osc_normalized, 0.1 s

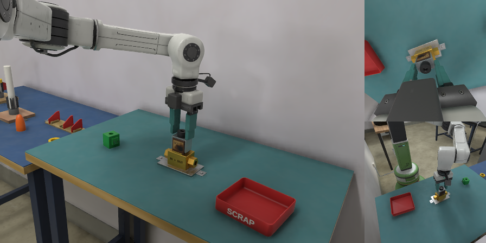R 859 55 109, 0 0 -100, 13 99 0, 46. Camera 183 -419 460, 76 54 -36, 59 -81 5

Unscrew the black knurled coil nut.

[-0.003, 0.003, -0.001, 0.000, 0.000, 0.000, 0.87]
